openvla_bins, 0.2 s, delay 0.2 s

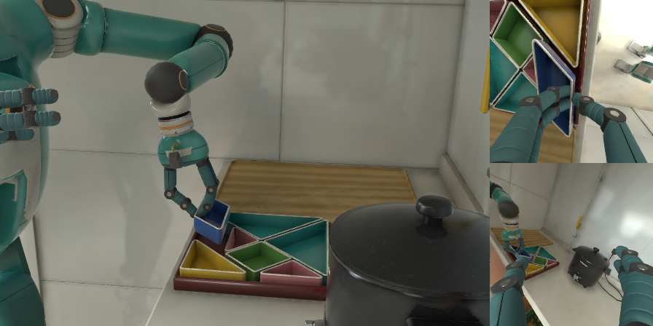R -237 -46 694, 87 -7 48, 47 -14 -87, 126, tips 0 -75 146, 12 74 147, -12 74 147. L -86 83 1130, 20 94 29, -97 15 18, 0, tips 0 8 144, 12 -7 146, -12 -7 146. Base. Camera 521, 1 -95 -32

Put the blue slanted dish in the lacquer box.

128 128 128 128 128 128 255 128 128 128 128 128 128 128 128 128 128 133 131 130 133 126 0 128 128 128 128 128 128 128 128 128 128 128 128
